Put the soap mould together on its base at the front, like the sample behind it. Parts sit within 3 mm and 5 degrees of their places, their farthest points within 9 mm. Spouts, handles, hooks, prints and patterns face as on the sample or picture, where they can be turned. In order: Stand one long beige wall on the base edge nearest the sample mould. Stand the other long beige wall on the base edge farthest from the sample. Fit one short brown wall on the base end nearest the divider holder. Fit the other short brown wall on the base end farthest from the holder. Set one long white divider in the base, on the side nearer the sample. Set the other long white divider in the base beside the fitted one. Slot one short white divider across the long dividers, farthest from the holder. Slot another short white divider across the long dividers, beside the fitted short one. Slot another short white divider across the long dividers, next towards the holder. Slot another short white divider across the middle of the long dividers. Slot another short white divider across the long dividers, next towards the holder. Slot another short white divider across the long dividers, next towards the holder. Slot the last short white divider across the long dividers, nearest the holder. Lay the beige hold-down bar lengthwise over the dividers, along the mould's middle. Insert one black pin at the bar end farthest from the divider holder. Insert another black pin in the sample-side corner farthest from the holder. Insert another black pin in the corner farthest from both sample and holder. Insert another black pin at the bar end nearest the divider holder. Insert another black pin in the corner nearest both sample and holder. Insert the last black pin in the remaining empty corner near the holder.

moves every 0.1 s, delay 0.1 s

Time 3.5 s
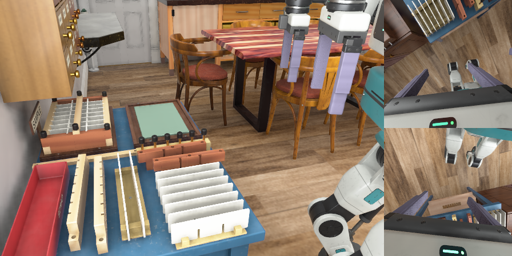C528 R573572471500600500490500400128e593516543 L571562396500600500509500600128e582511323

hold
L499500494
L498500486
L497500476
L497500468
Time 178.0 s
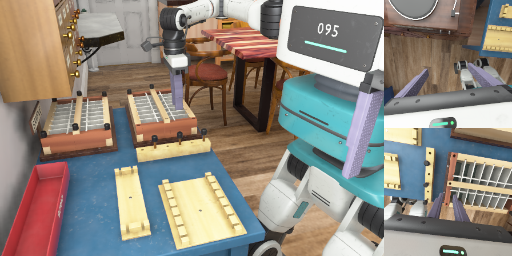C528 R489600470503600502472499596031e524530534 L563562315500600500451500587128e627519284

R503511459
R503515470499500501500
R502515484
R501512493
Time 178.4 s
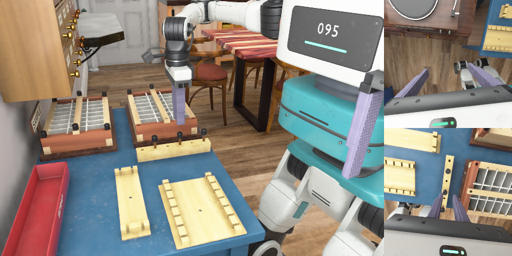C528 R491605452501600500472500596031e509533525 L563562315500600500451500587128e627519284

R500507499
hold
hold
hold
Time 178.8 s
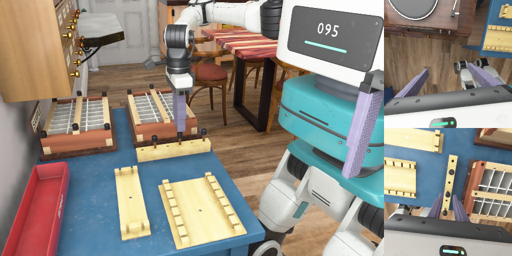C528 R491608451500600500472500596031e508534524 L563562315500600500451500587128e627519284

R500509499
R500518499
R500519500
R500514500e497499498
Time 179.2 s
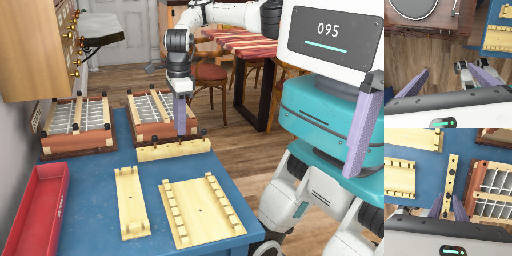C528 R491612450500600500472500596031e508534523 L563562315500600500451500587128e627519284

R500508500
hold
hold
R500500500500500500477
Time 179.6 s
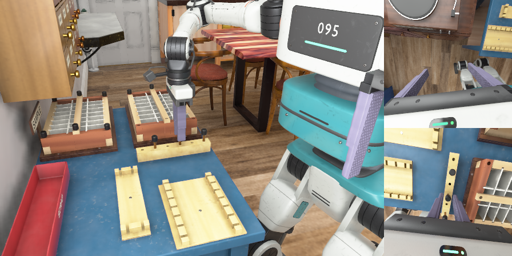C528 R491616451500600500472500596031e507534523 L563562315500600500451500587128e627519284

hold
hold
hold
hold
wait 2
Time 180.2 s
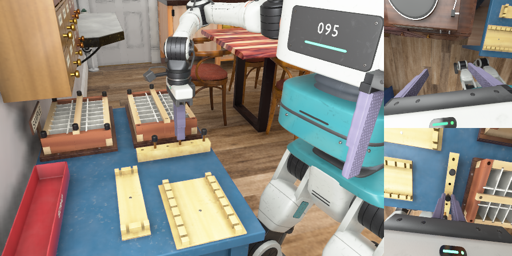C528 R491616450500600500472500596017e507534523 L563562315500600500451500587128e627519284

hold
R500492500
R500482500
R500468500
R499456501
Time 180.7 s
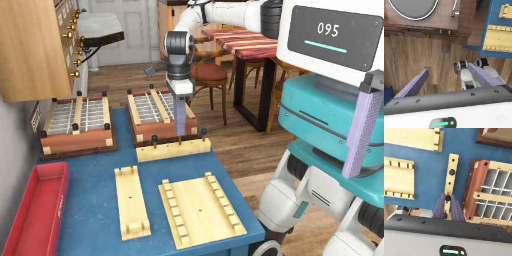C528 R491611450500600500472501596017e507534523 L563562315500600500451500587128e627519284

R496452507
R492455515
R485471529
R479488539501500500500
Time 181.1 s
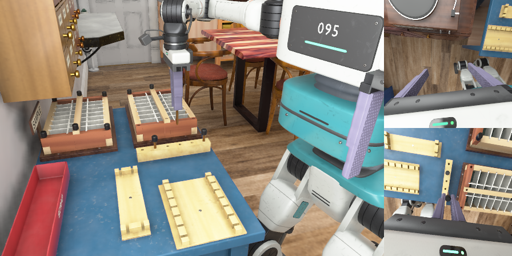C528 R488591455500600499471501596017e511531526 L563562315500600500451500587128e627519284

R478502539
R482509532
R490511519
R496510508
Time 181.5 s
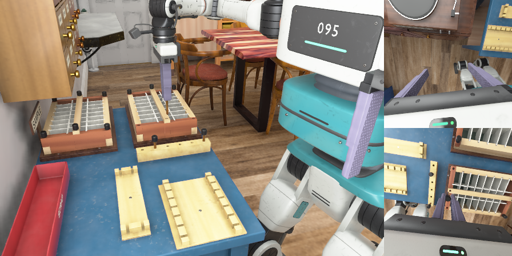C528 R480592470501600500472500596017e520530532 L563562315500600500451500587128e627519284

R499507502
hold
R500500500
hold
R500500500
R500503499
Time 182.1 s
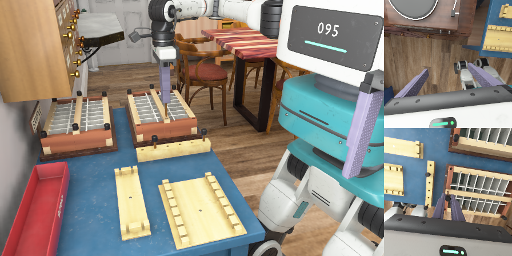C528 R479594471500600500472500596017e521530533 L563562315500600500451500587128e627519284

R500505499
R500507499
R500509500
R500514500
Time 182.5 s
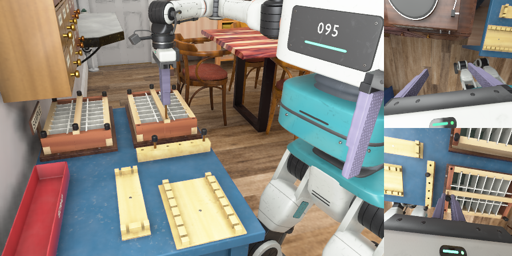C528 R479596471500600500472500596017e521530533 L563562315500600500451500587128e627519284

R500518500
R500521500
R500522500
R500517500
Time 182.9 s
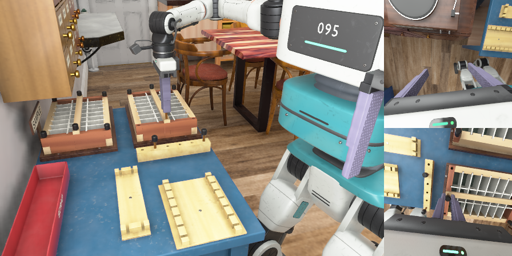C528 R479604471500600500472500596017e521530533 L563562315500600500451500587128e627519284

R500511500
R500506500
hold
hold
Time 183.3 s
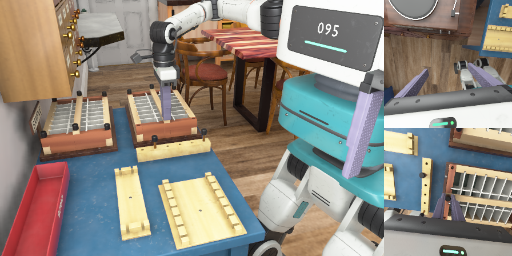C528 R479609471500600500472500596017e520531532 L563562315500600500451500587128e627519284

R500500500500500500514
hold
hold
hold
hold
